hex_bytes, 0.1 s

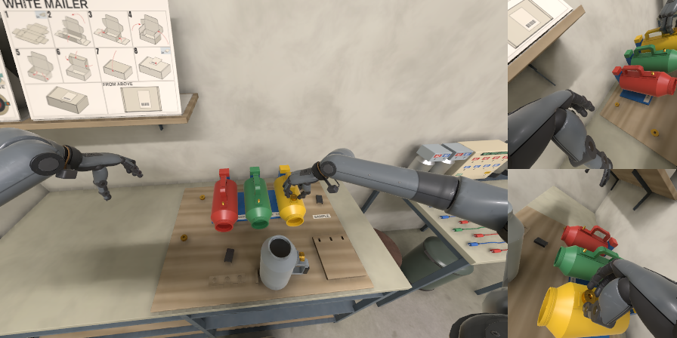R 164 527 443, 1 100 1, -93 1 38, 23, tips 17 32 122, 26 73 125, 6 69 124, -14 43 57. L -405 386 371, -1 100 0, -35 0 -94, 87, tips 17 5 123, 28 -98 125, 6 -99 125, -17 -99 121. Base. Head -5 41. Camera 723, 0 66 75, 100 0 0

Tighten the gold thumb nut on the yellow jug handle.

7F47FD8068127FD5B8CB78008008007FF7EE800800800800800800800800800800800800800172800800800800800800800800800800800800800800800800800
